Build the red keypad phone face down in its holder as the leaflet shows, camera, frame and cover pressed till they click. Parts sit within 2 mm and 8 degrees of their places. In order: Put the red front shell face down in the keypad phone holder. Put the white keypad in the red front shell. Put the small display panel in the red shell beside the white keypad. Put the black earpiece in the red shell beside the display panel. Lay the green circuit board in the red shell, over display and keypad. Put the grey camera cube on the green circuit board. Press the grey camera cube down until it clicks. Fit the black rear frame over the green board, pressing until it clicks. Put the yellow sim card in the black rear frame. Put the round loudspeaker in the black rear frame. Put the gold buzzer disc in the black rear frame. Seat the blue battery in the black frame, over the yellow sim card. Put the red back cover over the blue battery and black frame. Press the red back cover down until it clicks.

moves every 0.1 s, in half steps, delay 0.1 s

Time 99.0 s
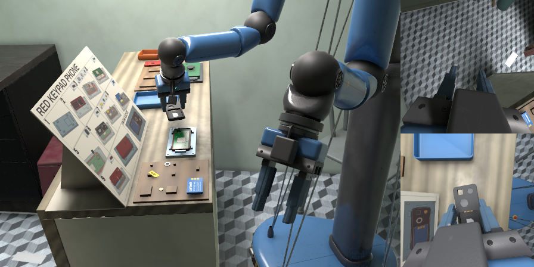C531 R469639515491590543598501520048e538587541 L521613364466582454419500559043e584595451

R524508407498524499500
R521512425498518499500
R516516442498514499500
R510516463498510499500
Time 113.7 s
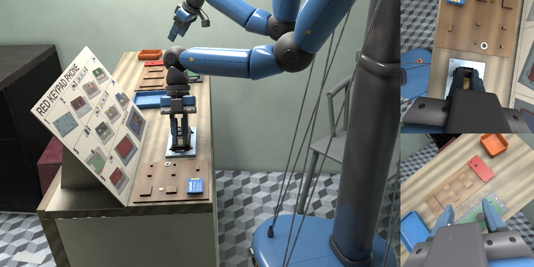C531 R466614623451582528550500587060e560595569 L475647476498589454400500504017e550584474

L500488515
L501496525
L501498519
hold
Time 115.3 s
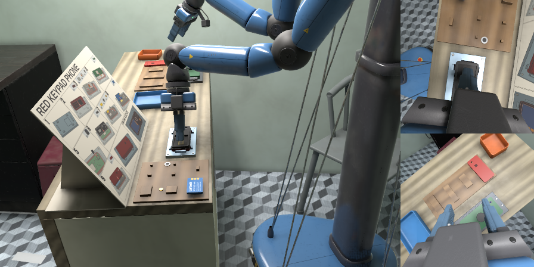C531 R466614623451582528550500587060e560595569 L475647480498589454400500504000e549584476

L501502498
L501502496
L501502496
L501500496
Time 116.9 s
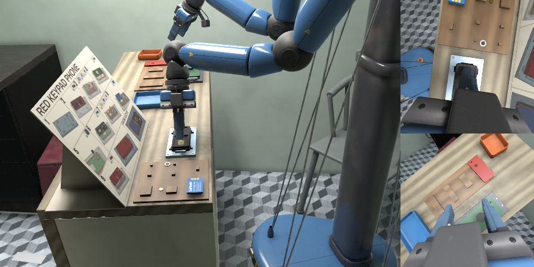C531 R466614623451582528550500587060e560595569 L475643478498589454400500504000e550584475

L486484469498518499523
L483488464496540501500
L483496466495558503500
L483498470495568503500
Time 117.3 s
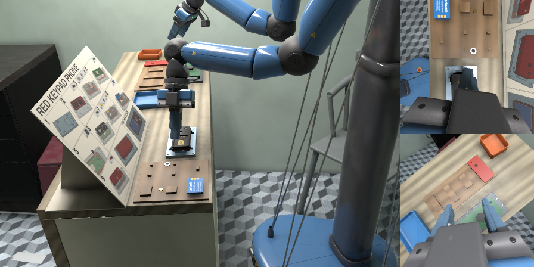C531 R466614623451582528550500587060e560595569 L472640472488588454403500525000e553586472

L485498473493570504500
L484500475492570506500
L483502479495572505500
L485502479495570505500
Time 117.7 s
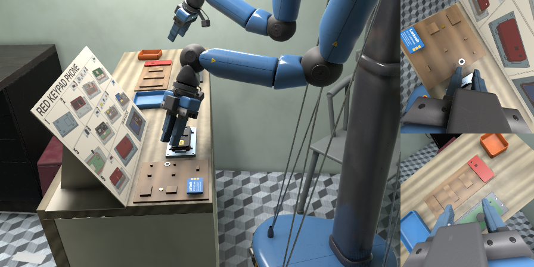C531 R466614623451582528550500587060e560595569 L469640467466586461425500566023e565591466

L487504480496568507500
L489506480498564508500
L491508481498558506500
L492510483498548506500
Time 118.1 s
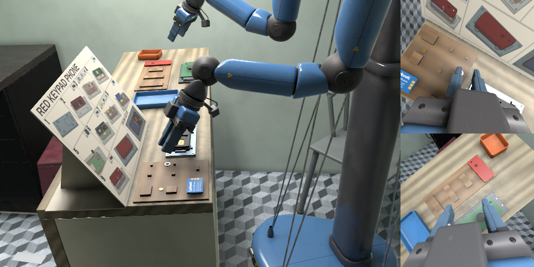C531 R466614623451582528550500587060e560595569 L465642462446583485472499596023e576594461

L493512488499538504500
L496512493499528504500
L497508495499520504500
L499504496
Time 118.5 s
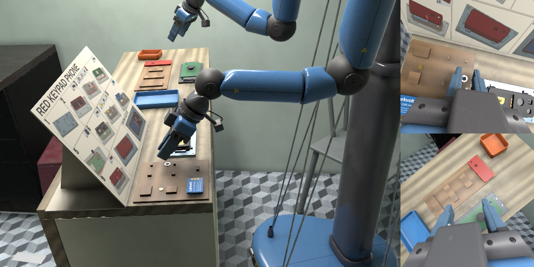C531 R466614623451582528550500587060e560595569 L464644459441581499498500600023e579594459

hold
hold
L501508502
L501518502
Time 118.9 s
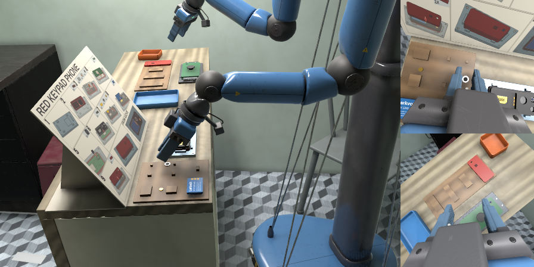C531 R466614623451582528550500587060e560595569 L464645459441580500500500600023e579594459

L502520501
L500518500
L500516500
L500510500
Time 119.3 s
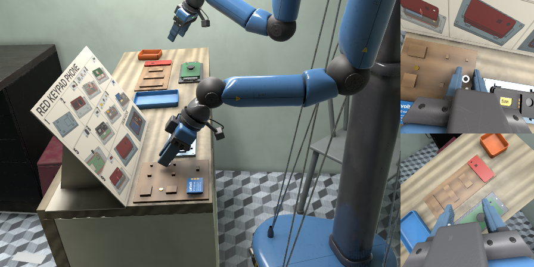C531 R466614623451582528550500587060e560595569 L464649459441581500500500600023e579594459

hold
hold
L500500500501500498497
hold
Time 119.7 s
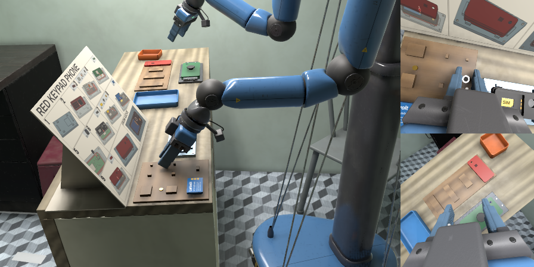C531 R466614623451582528550500587060e560595569 L464650459441581500500500600023e579594459

hold
L502500501500500500497
hold
L500500500500502500497
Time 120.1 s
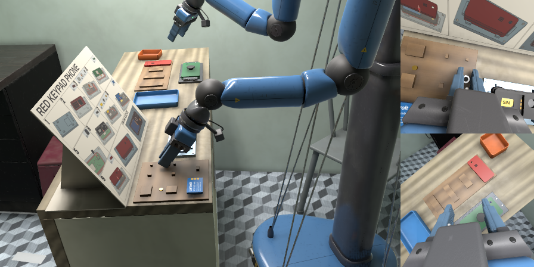C531 R466614623451582528550500587060e560595569 L464650459441581501500500600017e578594459

hold
hold
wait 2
L500490500
L502478501
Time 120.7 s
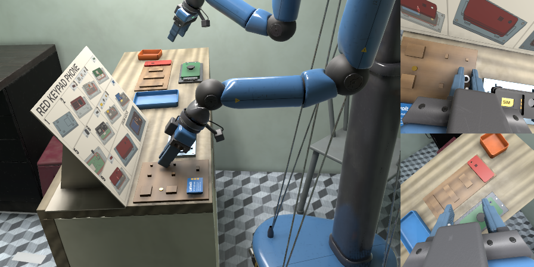C531 R466614623451582528550500587060e560595569 L464650459441581501501500600015e578594459

L503462511
L506450529
L511456563
L517472594
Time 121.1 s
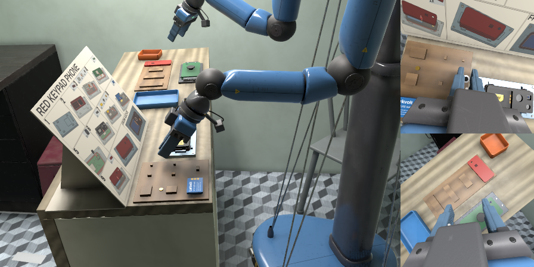C531 R466614623451582528550500587060e560595569 L465642462441581501501500600015e579595459

L521490603
L520502597
L517512582
L511518563
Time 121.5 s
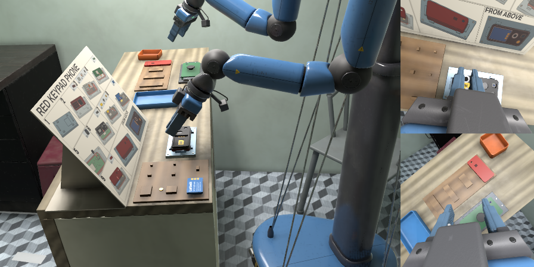C531 R466614623451582528550500587060e560595569 L469639483441581501501500600015e580595461

L508518540
L506516523
L501510511
L501506504500500500500
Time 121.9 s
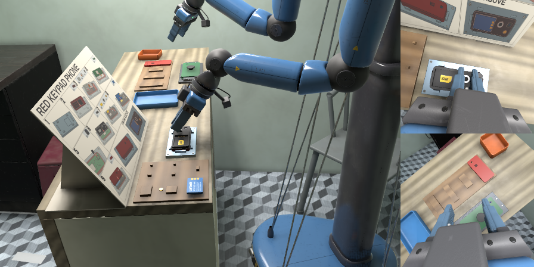C531 R466614623451582528550500587060e560595569 L471643493441581501501500600015e580594463

hold
hold
hold
L500506500
L500510500
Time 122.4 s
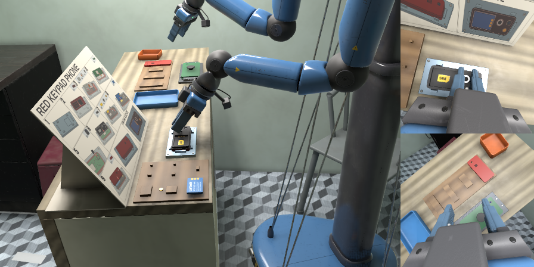C531 R466614623451582528550500587060e560595569 L471644494441581501501500600015e579594463

hold
L500502500
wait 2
L500500500500500500505
hold
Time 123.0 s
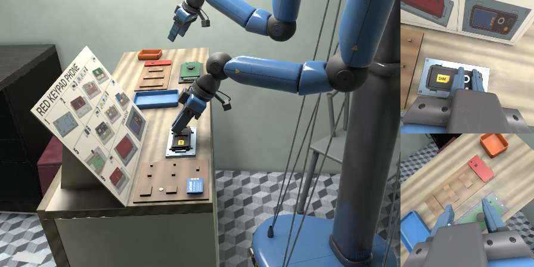C531 R466614623451582528550500587060e560595569 L471645494441581501501500600015e579594463

hold
hold
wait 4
L500492500
L501482498
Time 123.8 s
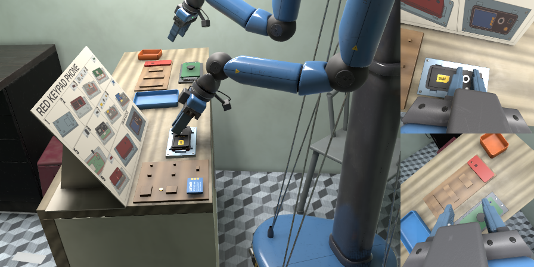C531 R466614623451582528550500587060e560595569 L471645494441581501501500600020e579594463

L498466485
L496458463500500500497
L488464430
L484476400
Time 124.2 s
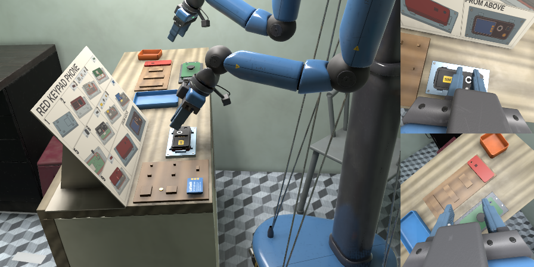C531 R466614623451582528550500587060e560595569 L470639490441581501501500600020e580595462

L485488384
L484496379
L482500381
L483504383
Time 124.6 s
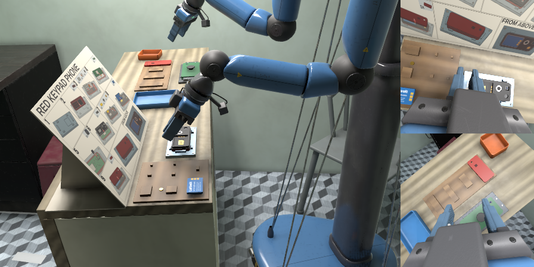C531 R466614623451582528550500587060e560595569 L467636466441581501501499600017e581595459

L485512392
L485518404
L489524422
L493528442
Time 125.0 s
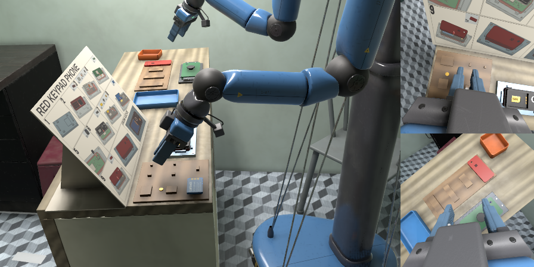C531 R466614623451582528550500587060e560595569 L463638442441581501501499600017e577594456

L496528463
L498522479
L499510489
L501502498
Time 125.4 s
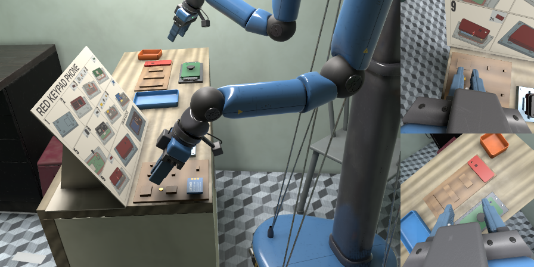C531 R466614623451582528550500587060e560595569 L462644433441581501501500600017e574594454

hold
hold
L502508501
L502518501
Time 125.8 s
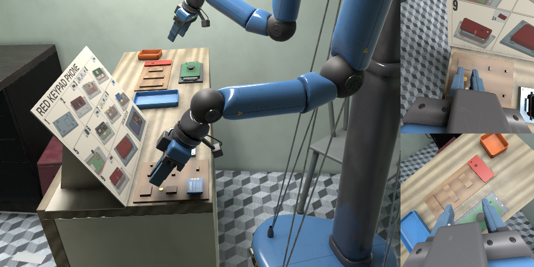C531 R466614623451582528550500587060e560595569 L462644433441581501501500600017e574594454

L500520500
L500518500
L500516500
L500510500
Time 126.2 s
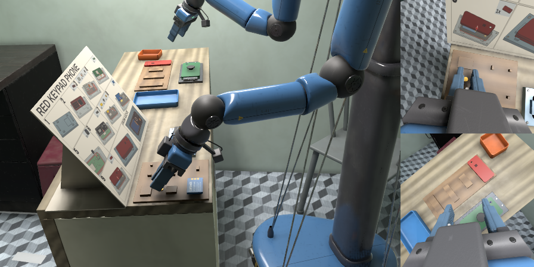C531 R466614623451582528550500587060e560595569 L462648433441581501501500600017e573594454

L502504501
hold
L500500500499500502497
hold
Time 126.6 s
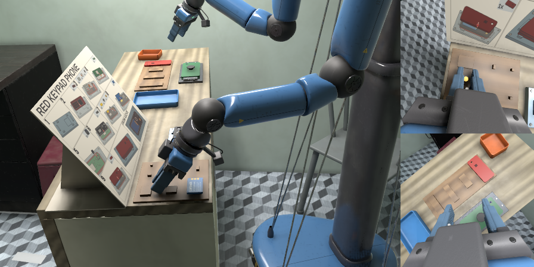C531 R466614623451582528550500587060e560595569 L463650433441581501501500600017e574594454

hold
L500500500500500500497
hold
L500498500500500500497
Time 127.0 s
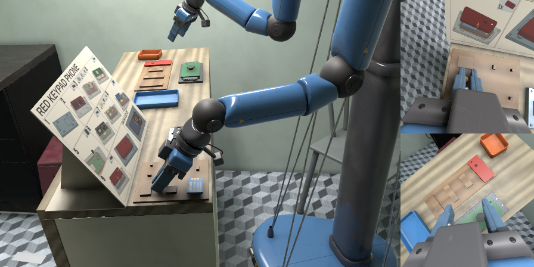C531 R466614623451582528550500587060e560595569 L462650433441580501501500600012e574594454

hold
hold
hold
hold
L500492500
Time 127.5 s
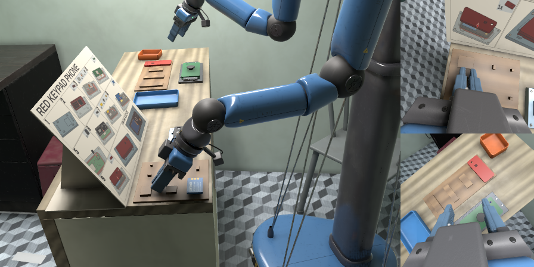C531 R466614623451582528550500587060e560595569 L462650433441581501501500600009e574594454

L502480501
L502462507
L505446520
L511444551
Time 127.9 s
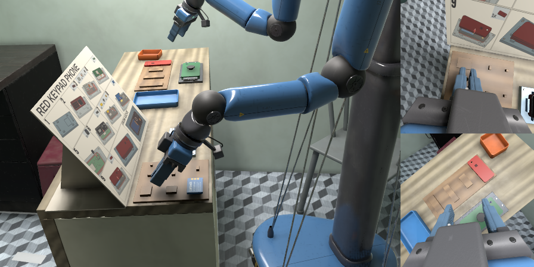C531 R466614623451582528550500587060e560595569 L463645433441580500501500600009e574594454

L517454582
L519470603
L522484614
L522494614
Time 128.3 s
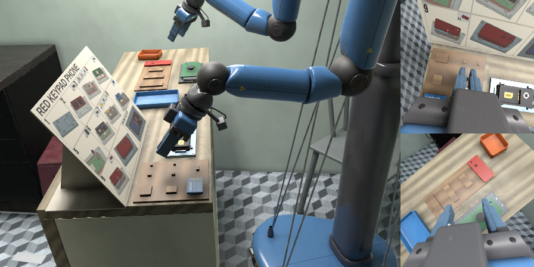C531 R466614623451582528550500587060e560595569 L466635452441581500501500600009e580595457

L522500614
L522504614
L522508612
L521514602
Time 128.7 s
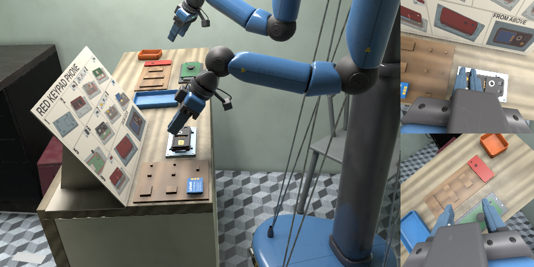C531 R466614623451582529550500587060e560595569 L471635478441580500501500600009e584595460

L517518588
L513526570
L510530553
L505526533
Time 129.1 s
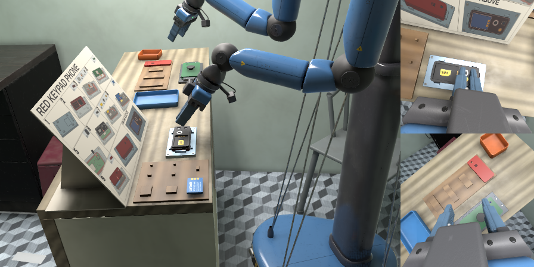C531 R466614623451582528550500587060e560595569 L475640496441580500501501600009e583595462

L503518519500500500500
L502510509
L501504502
L502502501
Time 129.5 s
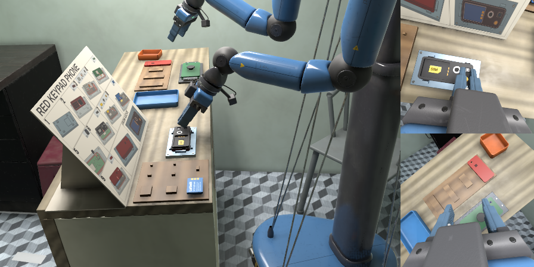C531 R466614623451582528550500587060e560595569 L475644499440580500500501600009e581595463

hold
hold
L500506500
L500510500
L500508500
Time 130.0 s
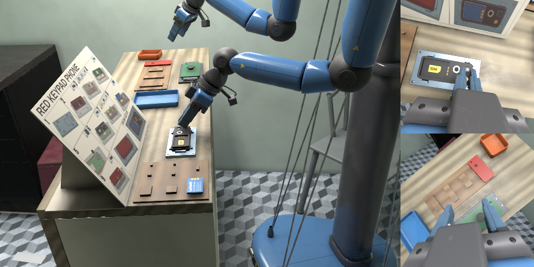C531 R466614623451582528550500587060e560595569 L475644499441580500501501600009e581595463

hold
hold
L500502500501500498505
hold
hold
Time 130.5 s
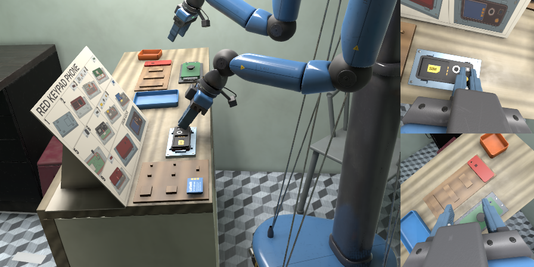C531 R466614623451582528550500587060e560595569 L475645499441580500501500600009e581595463

hold
hold
hold
L501492498
L501482496
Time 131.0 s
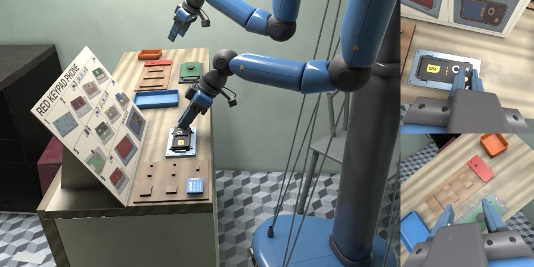C531 R466614623451582528550500587060e560595569 L475645500441581500501500600014e581595463

L501466488
L504458472500500500540
L507462440500500500540
L510472411500500500540
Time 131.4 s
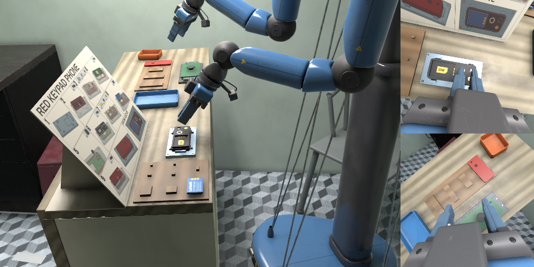C531 R466614623451582528550500587060e560595569 L476638495441581500501500600014e583595462

L513484394500500500540
L513492387500500500540
L513498387500500500535
L512500389
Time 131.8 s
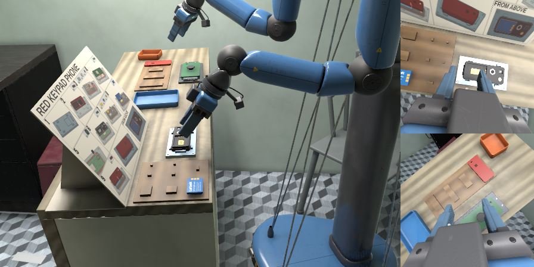C531 R466614623451582528550500587060e560595569 L478635475441581501501500600046e591595458

L512502391499498498500
L511504393
L511510401
L510516413
